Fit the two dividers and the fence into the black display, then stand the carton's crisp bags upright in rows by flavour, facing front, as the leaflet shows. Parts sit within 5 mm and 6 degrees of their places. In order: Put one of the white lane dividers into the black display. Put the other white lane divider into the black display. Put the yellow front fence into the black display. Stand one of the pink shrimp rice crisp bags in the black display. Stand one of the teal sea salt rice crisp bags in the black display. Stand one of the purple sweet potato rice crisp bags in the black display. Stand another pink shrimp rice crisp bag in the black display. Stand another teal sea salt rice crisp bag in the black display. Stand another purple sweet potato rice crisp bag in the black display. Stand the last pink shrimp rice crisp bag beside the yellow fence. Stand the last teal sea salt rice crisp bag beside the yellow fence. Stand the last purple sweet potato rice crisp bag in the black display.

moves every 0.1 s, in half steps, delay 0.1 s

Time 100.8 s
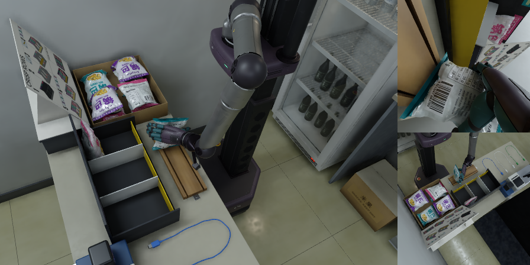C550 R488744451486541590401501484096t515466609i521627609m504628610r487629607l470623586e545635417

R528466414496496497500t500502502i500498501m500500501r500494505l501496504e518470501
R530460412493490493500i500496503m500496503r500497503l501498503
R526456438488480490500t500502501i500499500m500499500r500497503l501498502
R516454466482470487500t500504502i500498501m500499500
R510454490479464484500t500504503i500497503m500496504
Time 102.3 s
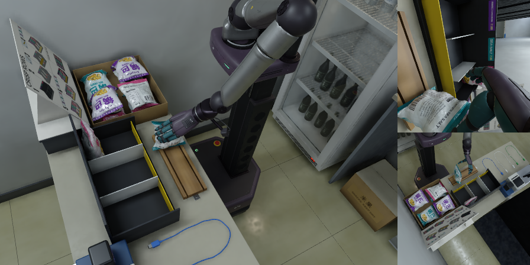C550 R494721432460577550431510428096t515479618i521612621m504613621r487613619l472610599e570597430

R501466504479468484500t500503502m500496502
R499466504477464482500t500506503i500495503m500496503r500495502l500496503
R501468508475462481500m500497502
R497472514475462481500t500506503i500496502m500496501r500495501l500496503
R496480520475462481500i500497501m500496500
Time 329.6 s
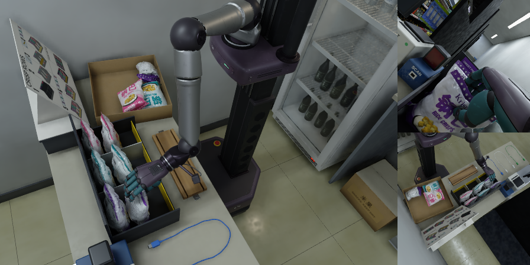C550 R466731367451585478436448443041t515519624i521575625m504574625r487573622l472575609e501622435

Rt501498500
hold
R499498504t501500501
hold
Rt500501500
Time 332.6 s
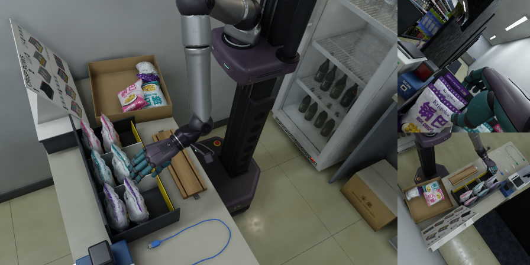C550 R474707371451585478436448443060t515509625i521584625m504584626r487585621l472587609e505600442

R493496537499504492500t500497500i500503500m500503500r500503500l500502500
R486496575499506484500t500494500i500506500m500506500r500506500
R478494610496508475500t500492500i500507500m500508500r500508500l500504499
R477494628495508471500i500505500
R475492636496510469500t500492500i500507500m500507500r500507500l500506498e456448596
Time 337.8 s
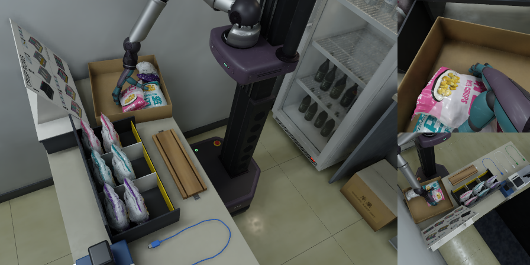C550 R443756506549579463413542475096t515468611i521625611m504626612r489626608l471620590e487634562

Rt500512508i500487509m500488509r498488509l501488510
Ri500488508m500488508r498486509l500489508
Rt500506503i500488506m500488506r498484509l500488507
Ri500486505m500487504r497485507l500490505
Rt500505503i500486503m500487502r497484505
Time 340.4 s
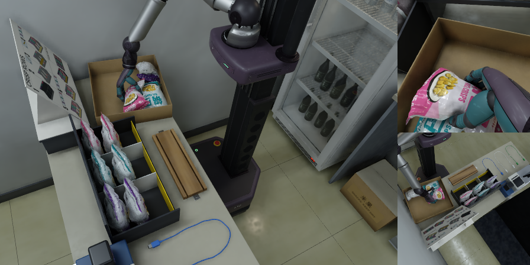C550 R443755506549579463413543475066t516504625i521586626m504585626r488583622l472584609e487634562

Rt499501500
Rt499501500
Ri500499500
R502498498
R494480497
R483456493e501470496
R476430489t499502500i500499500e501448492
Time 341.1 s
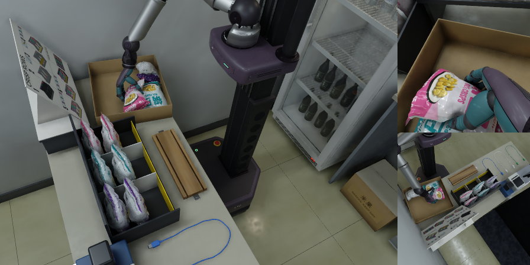C550 R442754506549579463413543475070t516500625i521587626m504585625r488582622l472583609e487633561

R477412490m500500499e504436491
R487398492e513422494
R503388496
R512394500
R514414501m500500501
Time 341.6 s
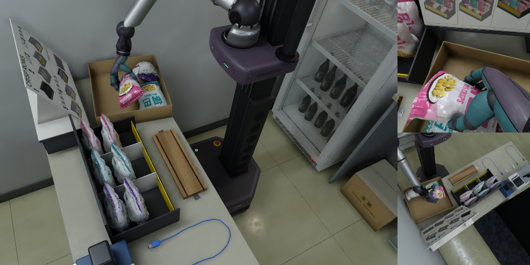C550 R439734505549579463413542475072t515499624i520587626m504585625r488582622l472583609e489619560

R510444500
hold
hold
hold
R504498501
hold
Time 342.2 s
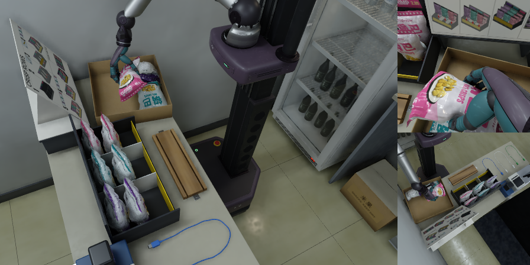C550 R440725505549579463413543475072t515499624i520587626m504586626r488582622l472583609e493609560

hold
hold
hold
hold
hold
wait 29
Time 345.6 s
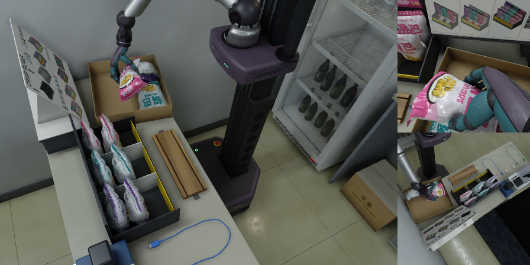C550 R440725505549579463413543475072t515499624i520587626m504586626r488582622l472583609e493609560

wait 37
R521490487508492510500
R541482477517486519500
R555476465523480529500
R562474462525476531500
R562474462525476531500
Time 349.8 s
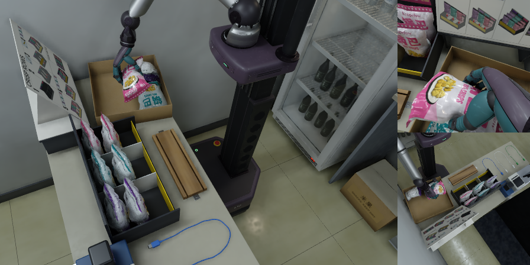C550 R444724503546584470412538473072t515499624i520587626m504586626r488582622l472583609e494601556

R562476462525476531500
R562478461525476531500
R560482458525476531500
R557486456525476531500
R555490455525476531500
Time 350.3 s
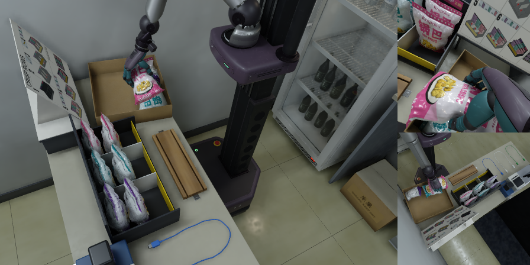C550 R457719495526597496410522461072t515499624i520587626m504586626r488582622l472583609e493583534

R551494452525476531500
R548498450525476531500
R546504447525476531500
R542508447525476531500
R541512444527476531500
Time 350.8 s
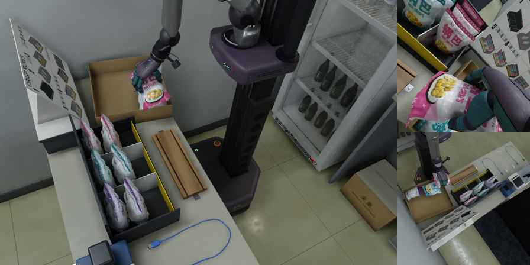C550 R466718486505599514414511450072t515499624i520587626m504586626r488582622l472583609e492577497

R539516444527476531500
R539518442527476531500
R539520442526476533500
R539520442524474533500
R539520442525474531500
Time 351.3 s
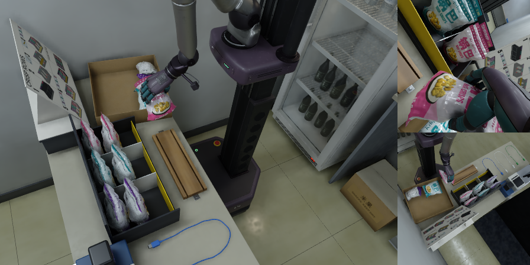C550 R473721474478592531423503437072t515499624i520587626m504586626r488582622l472583609e495586465

R539520442525476531500
R539522442525476531500
R539522444524476533500
R537522444524476533500
R539522444525476531500
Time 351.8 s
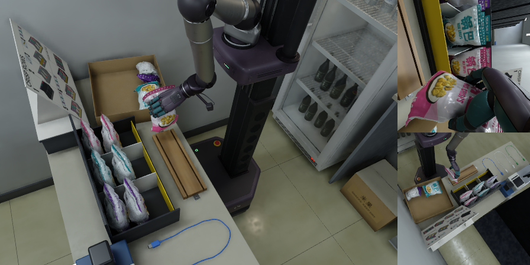C550 R480726460449575541437499423072t515499624i520587626m504586626r488582622l472583609e507602439

R539524444525476531500
R538528446525476531500
R536536450523478531500
R527548462518484524500
R516560477512490514500i501500500r500499500
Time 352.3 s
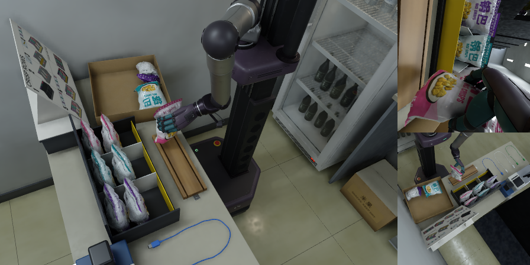C550 R487731447426553542451502413072t515499624i520587626m504586626r488582622l472583609e524618424

R508560491t500493499i501510498m500510498r500511499l499510498
R502554498502498502500t498479494i500528491m500524494r500526496l499525490
R503534505t499471488i500533488m500535489r500539489l497536480
Rt501473484i500530486m500532487r500531488l500525484
R505504507t500485488m500520490r500518492e491510502
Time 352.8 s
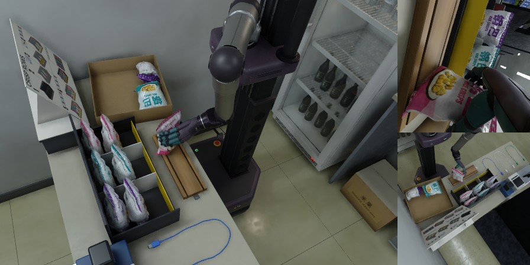C550 R489742444421545542455503411096t514481620i521611619m504608621r488606618l471607600e529633420

R504500509t500495494r500510493l500506493e496504501
Rm500503498e496502501
hold
Rl500501499
Rl500501500
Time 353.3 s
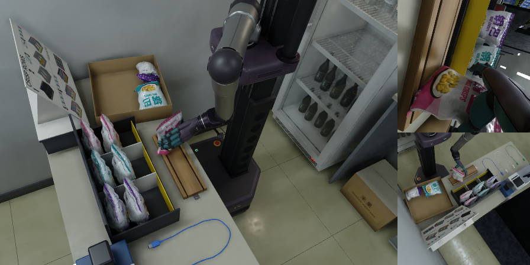C550 R489743445421545541455503411096t515466608i521627610m504628611r488628607l470623586e528634420

hold
hold
hold
hold
R499500506
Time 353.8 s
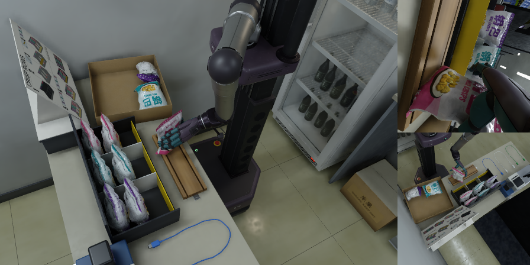C550 R489743445421545541455503411096t515466608i521627610m504628611r488628606l470622587e528634420

hold
hold
hold
hold
R529486485
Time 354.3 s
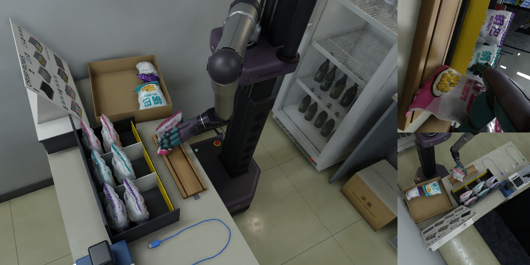C550 R489743445421545541455503411096t515466608i521627610m504628611r488628606l470622587e528634420

R552472469t500502503i500497502m500497502r500497503l500499501
R564456461491508502500t500502501m500499500
R555448465481518505500t500501502i500494504m500495504r500496503l501497504
R535446478473528505500t500504503m500496504r500496503
R516446489469532504500t500503503i500496504m500496504r500495504l501496504
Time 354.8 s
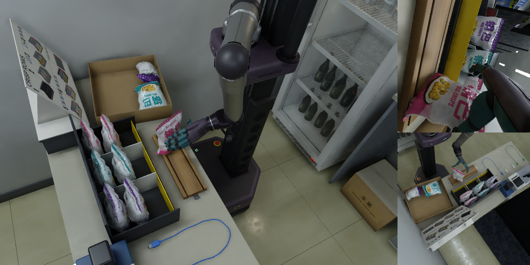C550 R498737440422546543451499413096t515468610i521624612m504626612r488625609l471620590e533628419

R505448497469532504500t500504503i500496503m500495504
R502450498466532506500t500505504i500496503m500494504r500496504l501496504
R502450498466534506500t500507505i500494504m500494504r500495504l500496503
R502450498466534506500m500495503r500495504l500495504
R500450500466534506500t500508504i500495503m500495503r500493504l500495504
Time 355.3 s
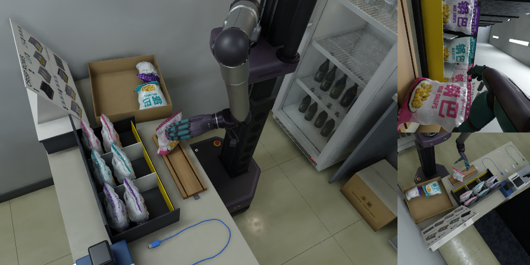C550 R501726438431555548433477429096t515475616i521617617m504617619r488619615l472614595e530618422

R502450500466534506500t500509504i500495503m500495503r500494504l500495504
R500450502466534506500t500507504i500495503m500495503r500494503l500495503
R500452502467534504500i500496503m500495503r500494503l500494504
R497460504469534504500t500504502i500495503m500495503r500494502
R495468505468534506500t500506502i500494503m500495502r500495501l500497502
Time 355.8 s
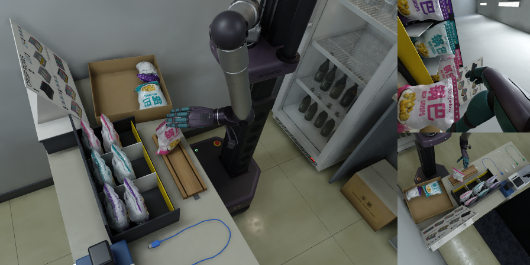C550 R501716437441565549419460457096t515485622i521610622m504610623r488610620l472606601e527608426

R490478508468534506500t500506502i500493503m500495501r500495501l500497502
R488484510466534506500i500494502m500495500r500494500
R485490514466534506500m500495500r500494500
R485492514466532506500t500506500i500495500m500495500r500495500l500497502
R485494514466532506500i500495500m500494500r500495500l500496502
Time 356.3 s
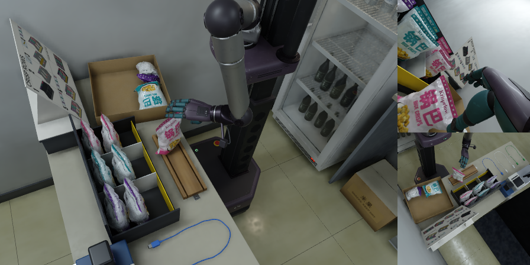C550 R499712438451574546414449489096t515491624i521602625m504602625r488600621l472602604e523603430

R485492514467532504500t500510500i500491500m500495500r500495500l500492504
R485494516467534504500t500504500i500496500m500495500r500495500
R483494515467534504500t500506500i500496500m500495500r500495500l500492503
R483494515466534506500t500505500i500496500m500495500r500495500l500496501
R485494514466534506500t500505500m500495500r500495500l500497501
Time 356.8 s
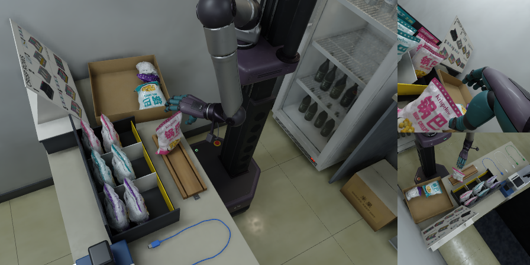C550 R496711441458583537418448524078t515501624i521593626m504594625r488593621l472593608e518600434

R487494514471530505500t500505500i500496500m500495500r500495500l500497501
R490494512475524504500t500504500i500496500m500495500
R494496509485516503500i500496500m500496500
Rt500503500i500499500m500499500
Rt500508500i500497500m500498500
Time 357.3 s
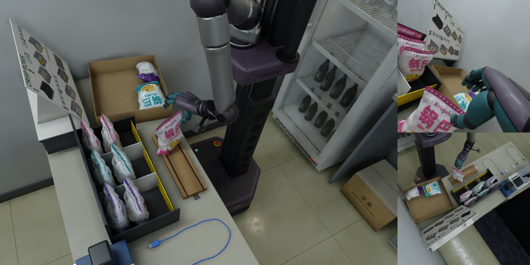C550 R493710442461588528428452550064t515508624i521587626m504587625r488587621l472588609e514596439

Rt500502500i500499500m500499500
Rt500498500
hold
R495514503498504500500t500502500r500495500l500496500
R485542503498514500500t500509500i500497500m500498500
R479568506500518500500t500505500i500496500m500495500r500495500l500496500
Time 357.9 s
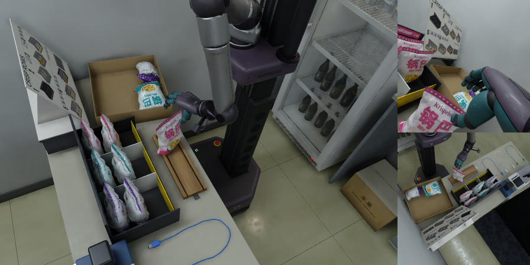C550 R493711442461588528429453551061t515509624i521585626m504586625r488586621l472587610e514597438

R478582508500516500500t500503500i500496500r500496500l500497500
R484580509t500502500i500495500m500495500r499495500l500496500
R488568510i500495500m500495500
R492548509t500511500i500488500m500488500r500488500l500490500
R497528508t500511500i500487500m500488500r500488500l500490500
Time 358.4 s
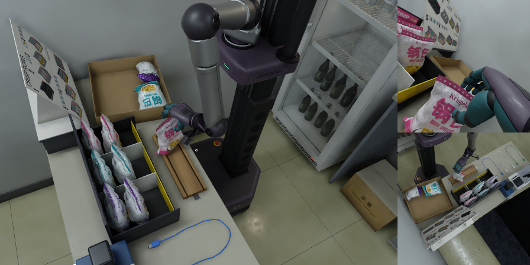C550 R489727444464588531434453558048t515516624i521578626m504579625r487578621l472580610e509611433

Rt500511500i500487500m500488500r500488500l500490500
R501504504t500511500i500488500m500488500r500489500l500489500
Rt500510500i500493500m500493500r500495500l500495500
Rt500505500i500494500m500495500r500494500l500494499
Rt500503499i500496499m500499500r500495500l500494499
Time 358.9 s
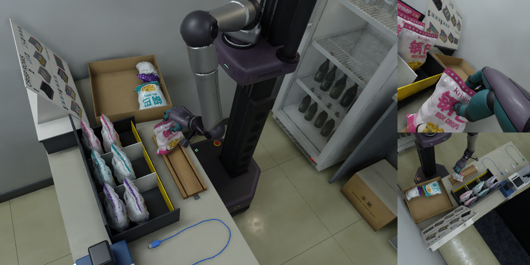C550 R488730444464588531434453558018t515529625i521562626m504562626r487562622l472565610e509615433

Rt500508497i500493498m500497499r500492500l500490500
Rt501511497i500493498m500496499r500493500
hold
hold
hold
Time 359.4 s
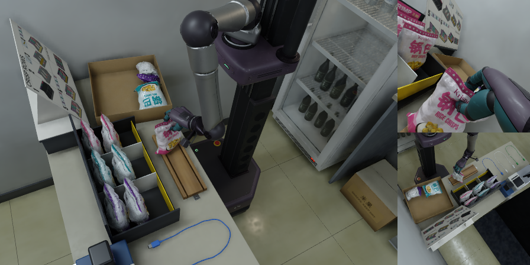C550 R488730444464588531434453558008t515534624i521557625m504558625r487554622l472555610e509615433

R502468502500498500500i500496499
R500436502500494500500r500498499
R497404504500486500500l500499500
R491394506500480500500t500506498m500499500
R480408507502470500500
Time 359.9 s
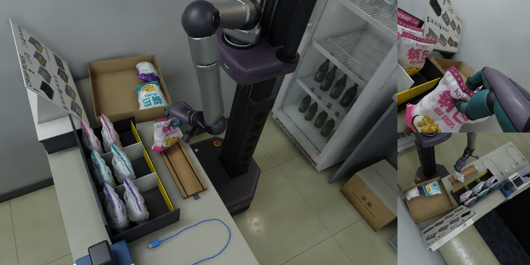C550 R488722444463588530431453555007t516535624i521556625m504558625r487553622l472555610e509606435

R468432508502464500500
R462458509502458500500
R457472511502456500500
R457480511502456500500
R457482511502456500500
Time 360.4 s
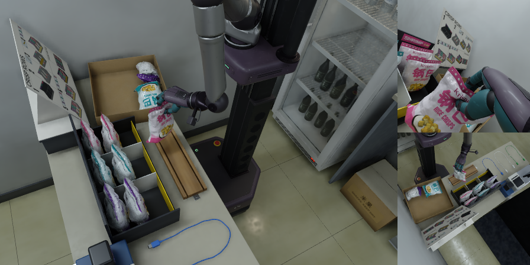C550 R481708445457588520419452535006t516536624i521556625m504557625r487553622l472554610e512591444

R457482511502456500500
R457482511502456500500
R457482511502456498500
R458484509500456498500
R456486506500456500500
